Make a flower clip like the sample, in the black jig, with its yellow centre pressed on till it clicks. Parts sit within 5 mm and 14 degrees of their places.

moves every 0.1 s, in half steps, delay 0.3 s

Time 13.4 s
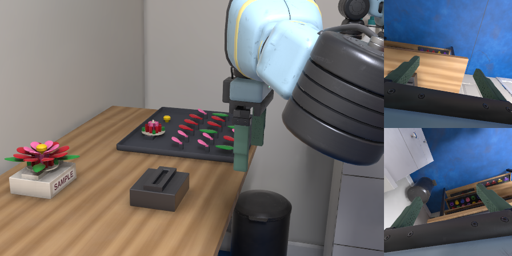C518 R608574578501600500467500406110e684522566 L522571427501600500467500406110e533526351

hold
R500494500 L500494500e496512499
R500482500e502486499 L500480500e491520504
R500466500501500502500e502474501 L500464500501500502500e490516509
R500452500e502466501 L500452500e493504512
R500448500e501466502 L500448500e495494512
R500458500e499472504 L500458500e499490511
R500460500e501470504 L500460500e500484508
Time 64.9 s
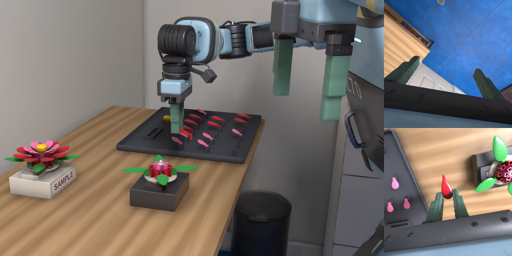C518 R487591517501600500475500403020e524544580 L532539389500600500528500404110e575517334

R449506431
R462508450
R475510469
R488508487
hold
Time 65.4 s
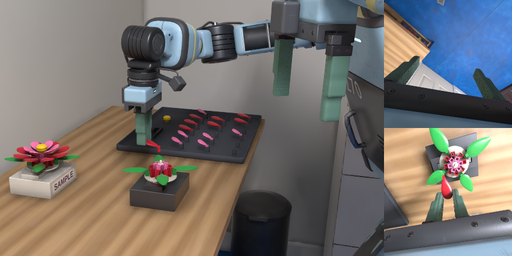C518 R472591496499600501475500403020e515543559 L532539389500600500528500404110e575517334

hold
hold
R500500500
R502504499500502500500
R504514501500504500500
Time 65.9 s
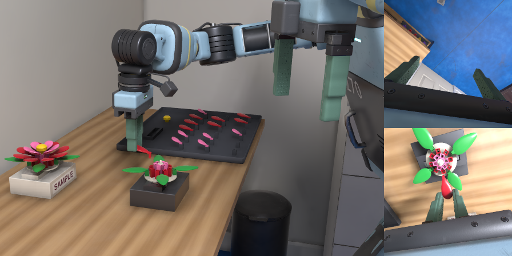C518 R469592491498600500475500403020e514543554 L532539389500600500528500404110e575517334

R505520503
R502518501499502498500
R500514500
R500514500e500500500
R500514500
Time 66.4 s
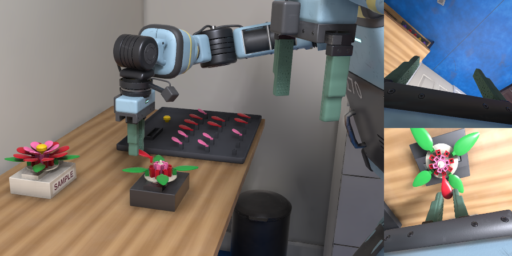C518 R469595492499600500473500404020e515545554 L532539389500600500528500404110e575517334

R500512500
R500512500
hold
hold
hold
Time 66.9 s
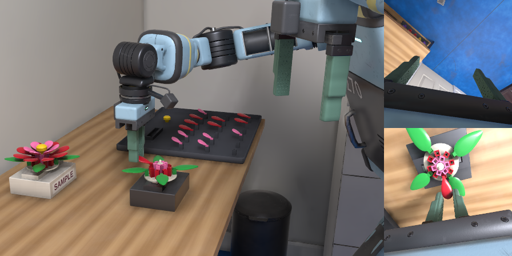C518 R469599492499600500473500404020e515546554 L532539389500600500528500404110e575517334

R500500500501500502510
hold
hold
hold
R500496500
R500490500
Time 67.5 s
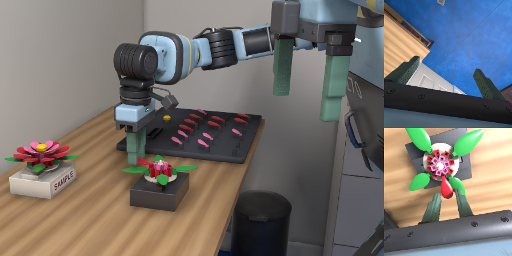C518 R469599492499600500473500404030e515546554 L532539389500600500528500404110e575517334

R500480500
R500474500
R504472514
R508474539
R513482567499500498500
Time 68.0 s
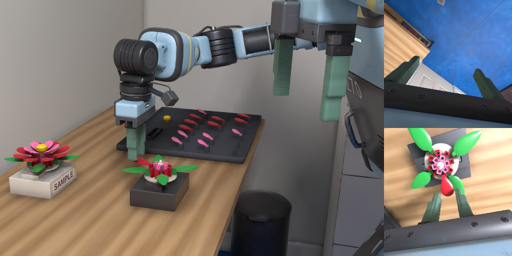C518 R469596492498600500473500404030e515545554 L532539389500600500528500404110e575517334

R519492588
R522502600499500498503e532498591
R524506605e539496593
R525510609501498498500e546500589
R527512609e551502584
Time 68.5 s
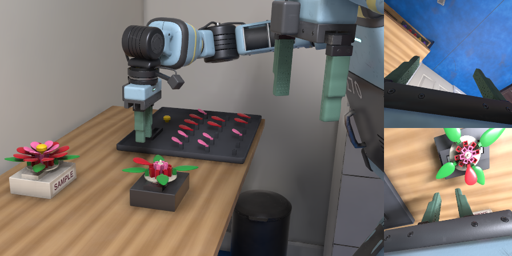C518 R474591511499600500473500404033e520544572 L532539389500600500528500404110e575517334

R525514609499500498500e556498578
R525516609499500496500
R525518609499500498503
R525520609499500498500
R524520607
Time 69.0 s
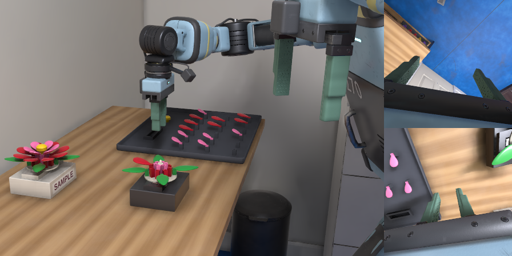C518 R480594538501600500474500404033e531544591 L532539389500600500528500404110e575517334

R524522607
R524522607501498498500
R522524608e555482537
R522524600499500498500
R519522586
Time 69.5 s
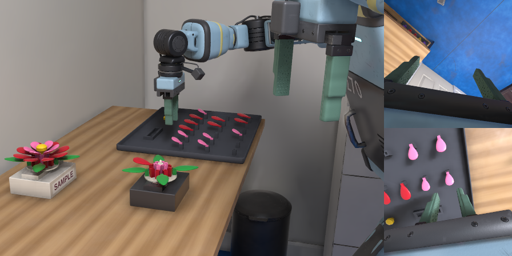C518 R487600568503600499474500403036e549543608 L532539389500600500528500404110e576517334

R515520566
R510516547
R505510528
R503504510499500498500
R500502500
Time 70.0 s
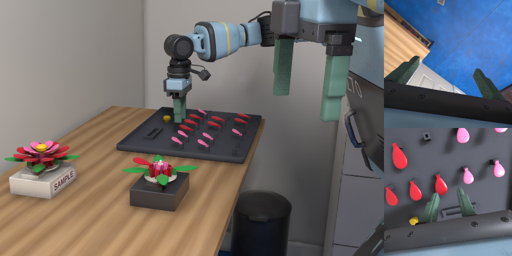C518 R492606592504600499475500403036e563539616 L532539389500600500528500404110e576517334

hold
R500500500
R500508500
R499522498500498500500
R499528498
R498522501
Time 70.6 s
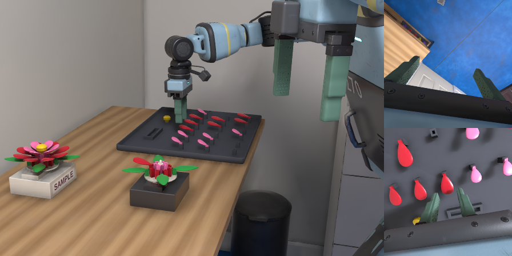C518 R493607594505600498475500403036e563539616 L532539389500600500528500404110e575517334

R500514500
hold
hold
R498498501500500500482
hold
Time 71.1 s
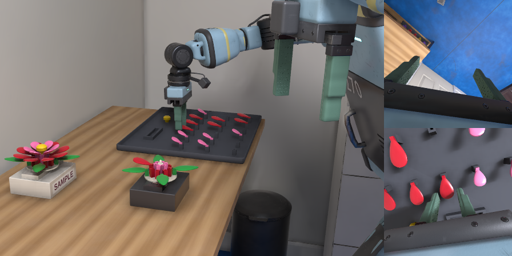C518 R493612594505600498476500403036e562541616 L532539389500600500528500404110e575517334

R500500500
hold
R500498500
R500492500
R500484500500500500497
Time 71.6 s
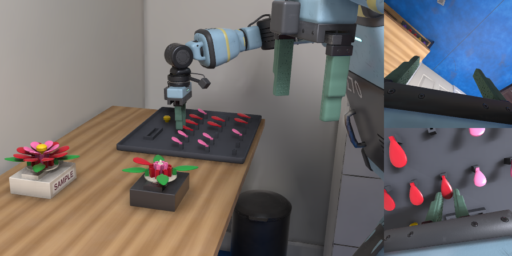C518 R493613593505600498476500403021e562541616 L532539389500600500528500404110e575517334

R500472500
R499464496
R496464476500496500500
R491466451500492500500
R485470427501488502500
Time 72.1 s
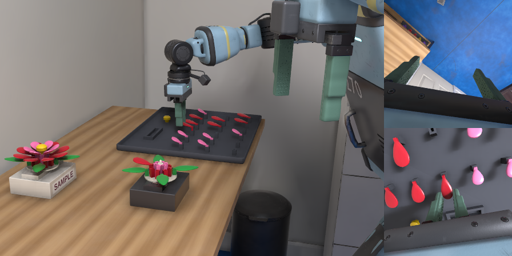C518 R492609593505600499476500403020e563540616 L532539389500600500528500404110e575517334

R483474411501484502500e457502478
R480476400500482500500e447502471
R478478394501480502500
R480480394501478502500
R480482394501478502500
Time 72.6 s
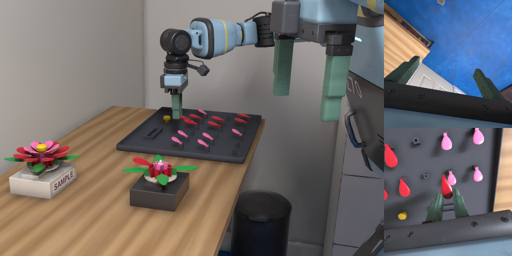C518 R489599576504600499486500401020e553540611 L532539389500600500528500404110e575517334

R478482392501478502500
R478484392498478501500
R480486392498478501500e440500437
R480488392499478502500e440496431
R478490392501478502500
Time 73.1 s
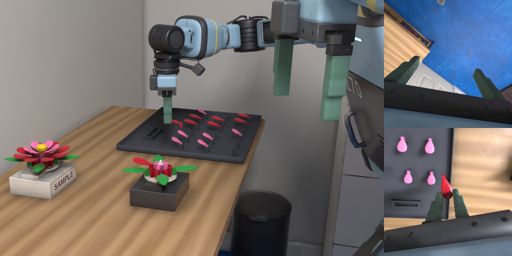C518 R483594546502600500507500400020e536543597 L532539389500600500528500404110e575517334

R478490392501478502500
R479490390499478502500
R480494392499478502500
R479496390499478502500
R478498392499480502500e469488407
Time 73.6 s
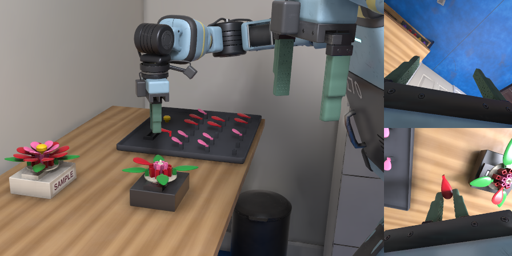C518 R477591519501600501526500403020e523543580 L532539389500600500528500404110e575517334

R481502404499482502500
R485506419499484502500
R489508443499486502500
R492508463
R495504483500496500500
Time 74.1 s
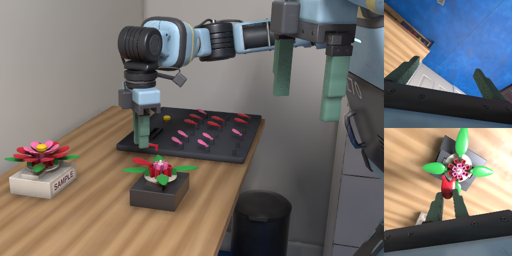C518 R472590490499600500544500410020e514541554 L532539389500600500528500404110e575517334

R499502496500498500500
hold
hold
R502510501
R505518503
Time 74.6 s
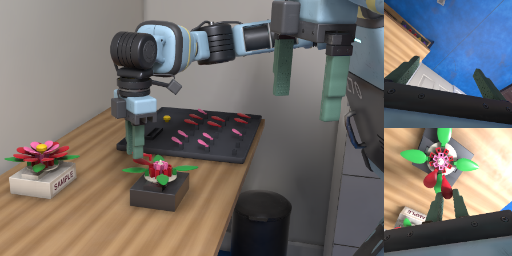C518 R470592480499600499551500414020e513542545 L532539389500600500528500404110e575517334

R505520503
R501516502
R500514500
R500514500
R500514500
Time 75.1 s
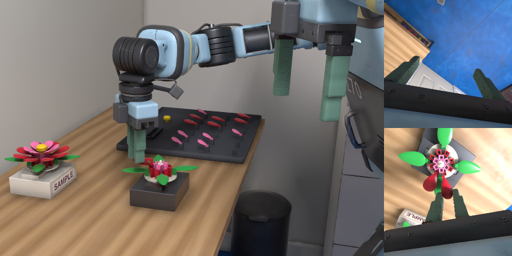C518 R471595481499600499551500414020e513543546 L532539389500600500528500404110e575517334

R500514500
hold
hold
hold
R500500500500500500510
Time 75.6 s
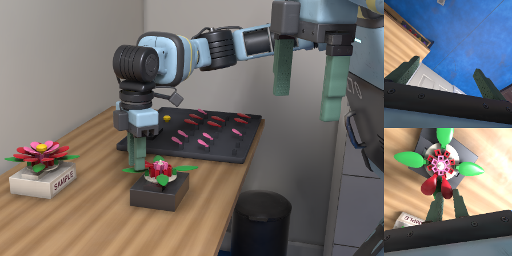C518 R471599481499600499550500414020e514546546 L532539389500600500528500404110e575517334

hold
hold
hold
R500496500
R500490500
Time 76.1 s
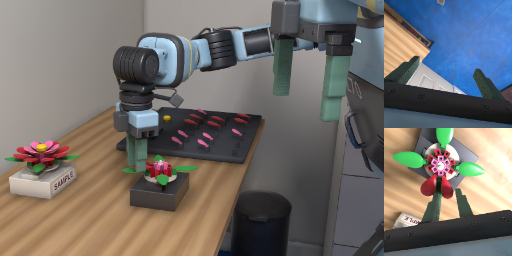C518 R471599481499600499551500414030e514546546 L532539389500600500528500404110e575517334

R500480500
R500474500
R502472516500502500500
R509476541500504500500e500486539
R513484567502508499500e507490566
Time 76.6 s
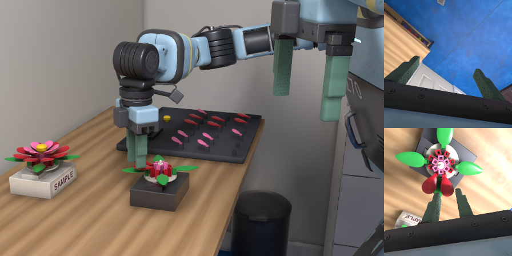C518 R471596481499600499551500414030e514545546 L532539389500600500528500404110e575517334

R517492587502514499500e516498583
R520498600499516498500
R522500606499518498500
R523508610501520498503
R521508610501520498500
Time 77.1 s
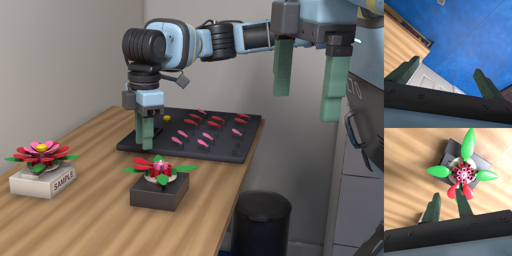C518 R474591500499600500542500409030e517543565 L532539389500600500528500404110e575517334

R521510612501520498500e550498586
R523512612501520498500e555494583
R523512610499520498500e558494578
R522514608499520498500
R521514610501520498500
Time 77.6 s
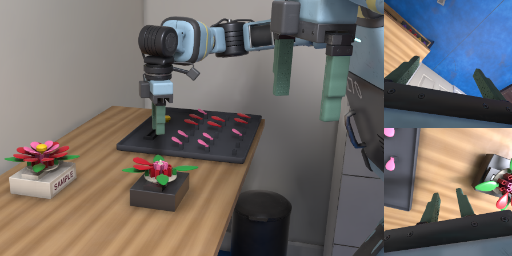C518 R481593531500600501524501403033e530543590 L532539389500600500528500404110e575517334

R520514608499518498500
R523518610499518498503
R521516610501520498500
R520516608501520498500
R522520608499520498500e559482536
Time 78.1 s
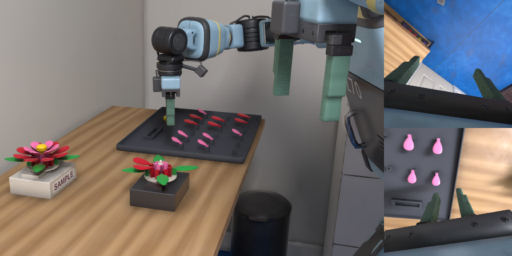C518 R486597558502600500507500400034e544542604 L532539389500600500528500404110e575517334

R522520608499520498500e556480531
R520520608500520500500
R521522602500520500500
R517520589499516498500
R512516569501512498500
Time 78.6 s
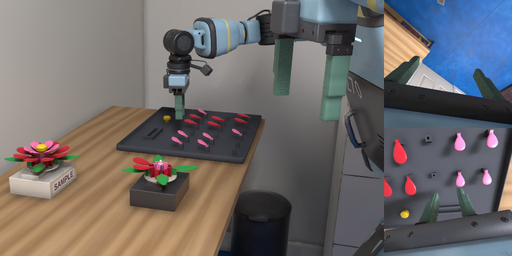C518 R493603592504600499486500401036e563538617 L532539389500600500528500404110e575517334

R508514547502510499500
R505510526500506500500
R503502510
R501500502
hold
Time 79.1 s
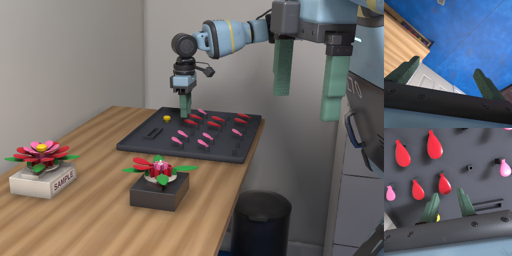C518 R496607608505600499475500403036e569537619 L532539389500600500528500404110e575517334

hold
R500514500
R500528500
R500528500
R499518498500500500482
R499508498
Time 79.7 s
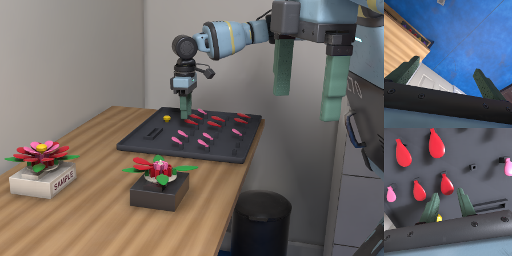C518 R497610609505600499475500403036e569538619 L532539389500600500528500404110e575517334

hold
hold
hold
R500494500
R500484500500500500496
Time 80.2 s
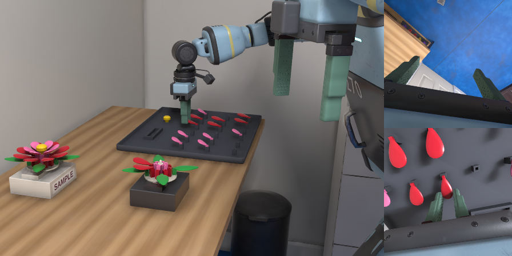C518 R496612609505600499475500403021e568539618 L532539389500600500528500404110e575517334

R500470500
R499464496500498500500
R497464474500494500500
R492466446500488500500
R490472422500478500500
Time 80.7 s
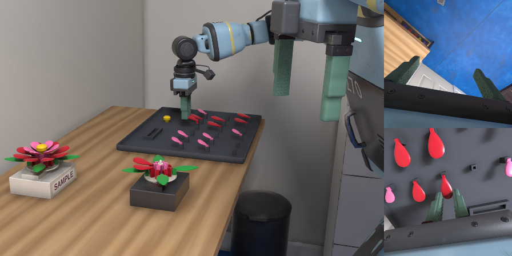C518 R496608608505600499475500403021e569538619 L532539389500600500528500404110e575517334

R489476404501470502500e468500488
R486476392501464502500
R485478386501462502500
R486482384500460500500
R486482384500460500500
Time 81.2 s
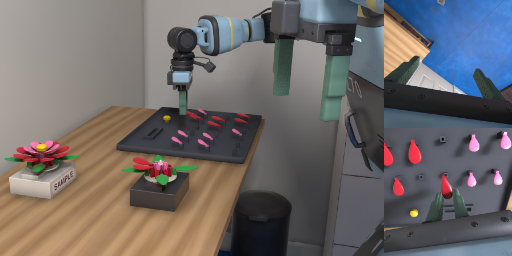C518 R493599586503600500498500400020e562537616 L532539389500600500528500404110e575516334

R484484384499460502500e435508459
R486486384499460502500
R486486384498460501500
R486486384498462501500
R484488382499462502500
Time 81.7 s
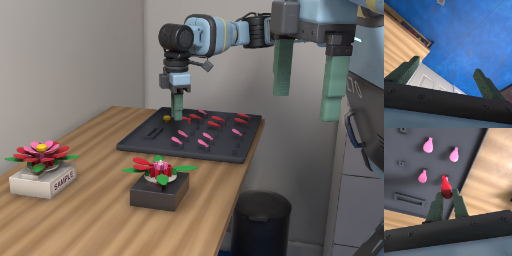C518 R490595557502600501532500405020e549541608 L532539389500600500528500404110e575517334

R484492384499460502500e435500424
R486492384499460502500
R485490382499460502500
R486492384498460501500
R486496384498460501500
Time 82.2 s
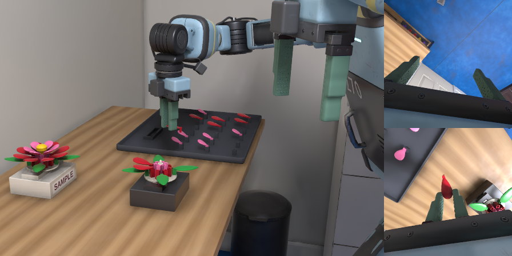C518 R485591521500600500568500427020e527543586 L532539389500600500528500404110e575517334

R485498382499460502500
R486498384499462502500e469490399
R487502396498466501500e478490409
R490506414498470501500e485494421
R492508438498478501500
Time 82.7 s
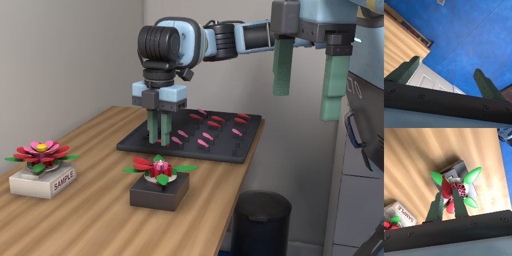C518 R481590492500600500589500454020e517543564 L532539389500600500528500404110e575517334

R494506460499486502500
R497506482
R500502494498498501500
hold
hold
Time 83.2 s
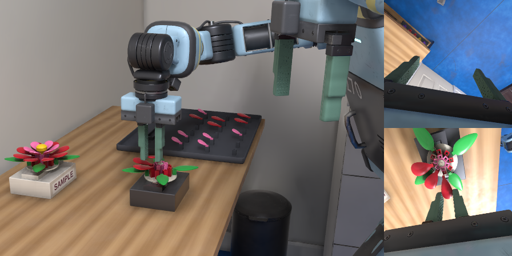C518 R479592474499600499597500475020e513541544 L532539389500600500528500404110e575517334

R501510504502500499500
R502520506
R501520504
R499516502
R498514501
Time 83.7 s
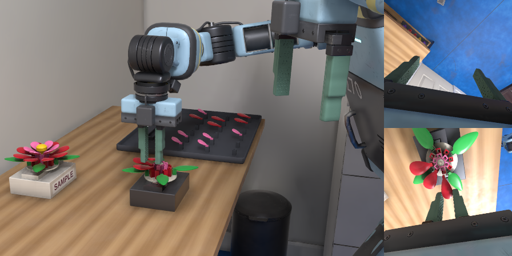C518 R479594474500600499597500475020e513543544 L532539389500600500528500404110e575517334

R500514500
R502514499
R500514500
R500508500
R500502500
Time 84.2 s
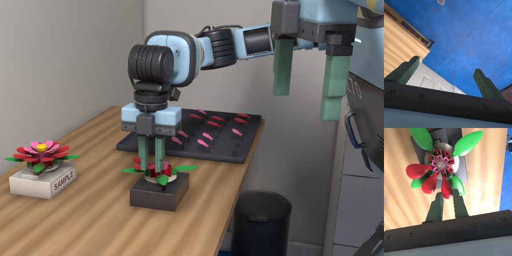C518 R479597474500600499597500475020e513544544 L532539389500600500528500404110e575517334

hold
hold
R500500500499500498510
hold
R500500500500500500500
hold
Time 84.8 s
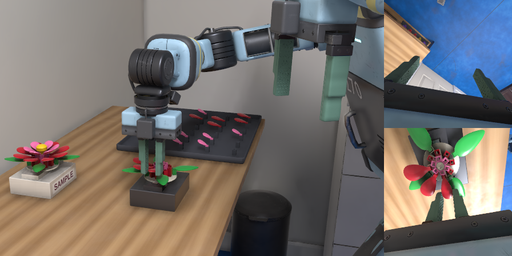C518 R479599474500600499597500475020e514545544 L532539389500600500528500404110e575517334

R500496500
R500490500
R500482500
R500474500
R504472515500504500500
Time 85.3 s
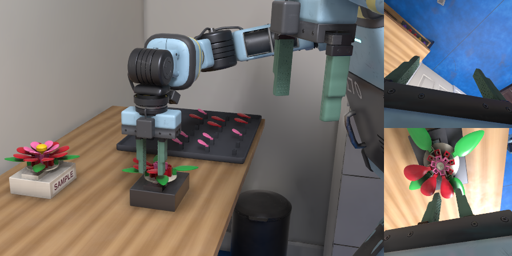C518 R479598474500600499597500475030e514545544 L532539389500600500528500404110e575517334

R511476541500508500500
R518482568500516500500
R524490591502526499500e515498589
R527500603502532499503e524500599
R528504608501538498500e533504603
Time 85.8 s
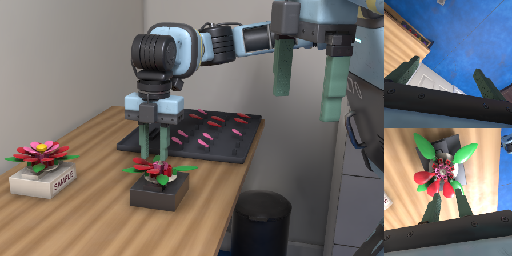C518 R481591483500600499595500468030e514543553 L532539389500600500528500404110e575517334

R531506612501540498500
R530508614501540498500
R529510612501540498500
R529512612501540498500
R531512612501540498500
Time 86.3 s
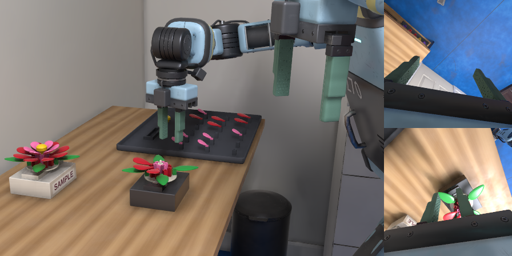C518 R489592513500600500578500437033e524544581 L532539389500600500528500404110e575517334

R531514612501538498500e573488580
R529514612502538499503e578482575
R529516612502540499500e582482567
R529516610501540498500
R529516610501540498500
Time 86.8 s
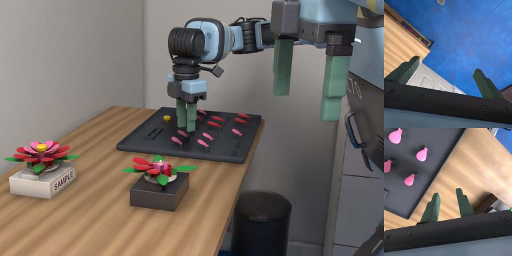C518 R497595541501600500552500415033e540544600 L532539389500600500528500404110e575517334

R529518612499540498500
R531518612499540498500
R531520610501540498500
R528522608501540498500
R526520601500538500500
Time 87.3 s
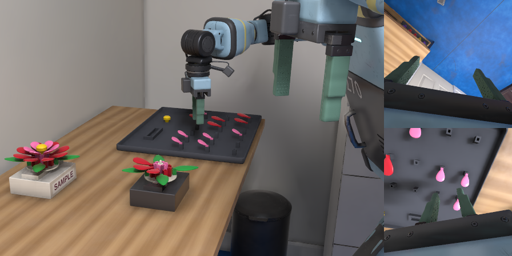C518 R507601575503600500512499401036e568537618 L532539389500600500528500404110e575517334

R523520589500532500500
R519518572499526498500
R513514548499518498500
R507508527502510499500
hold
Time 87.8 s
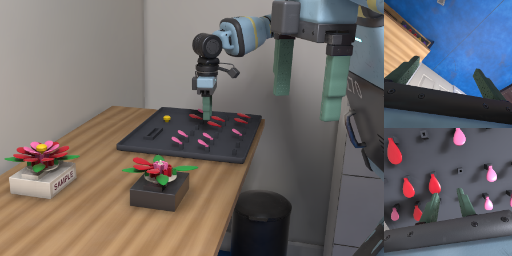C518 R513606599504600499482500402036e581531622 L532539389500600500528500404110e575517334

R501500502
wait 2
R499514498
R499528498
R499528498
R500518500500500500482
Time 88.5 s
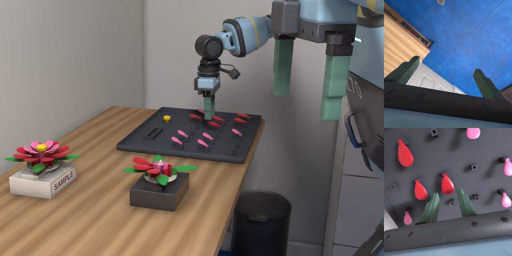C518 R515607604504600499475500403036e584530623 L532539389500600500528500404110e575517334

R500508500
R500502500
hold
R500500500
R500494500
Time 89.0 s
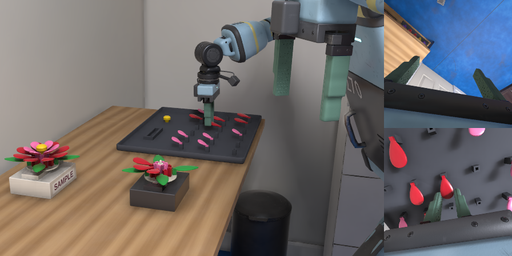C518 R515612604504600499475500403023e583532623 L532539389500600500528500404110e575517334

R500484500500500500496
R500472500
R499464496500498500500
R495464474500490500500
R491468449500480500500
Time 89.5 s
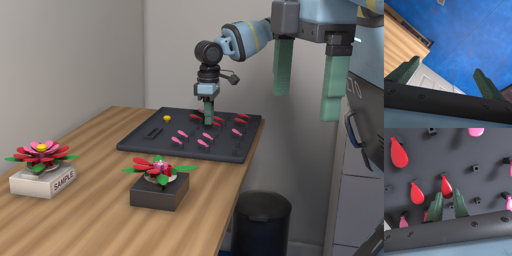C518 R515611604505600499475500403020e583531623 L532539389500600500528500404110e575517334

R485472425500468500500
R482474409500456500500
R481476395501448502500e443516486
R480480392499444502500e435520480
R480480392499440502500e429524473
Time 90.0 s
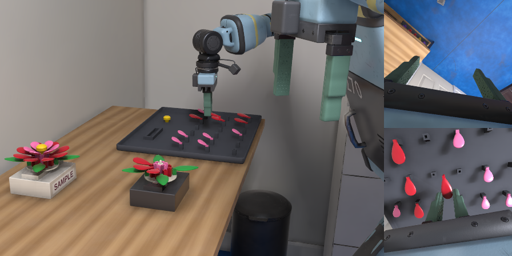C518 R512601591504600500494500400020e578533622 L532539389500600500528500404110e575517334

R481484389498440501500e421526465
R479486390500440500500e415524458
R479486390501440502500
R479484390499442502500
R479486390498442501500
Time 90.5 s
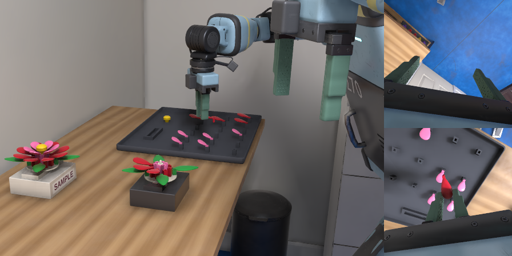C518 R507596564502600501543500410020e562538616 L532539389500600500528500404110e575517334

R479488388498440501500
R479492388498440501500
R479492388499442502500e429502419
R479492388496442501500e434496414
R479492388496440501500
